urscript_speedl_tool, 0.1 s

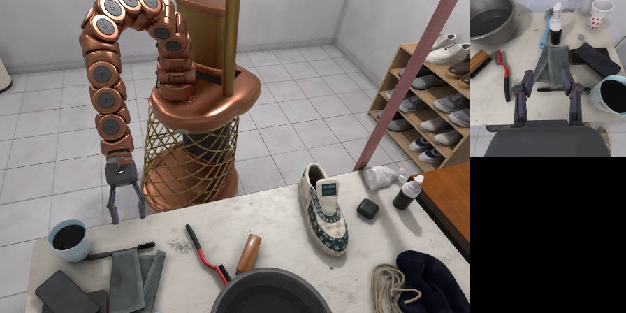R -219 691 433, 25 54 -80, -96 3 -28, 52. Camera 838, 5 72 69, 100 -7 0

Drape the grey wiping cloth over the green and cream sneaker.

speedl(in_tool([0.001, -0.108, 0.193, -0.57, 0.02, 0.31]), a=5)
rq_move(133)
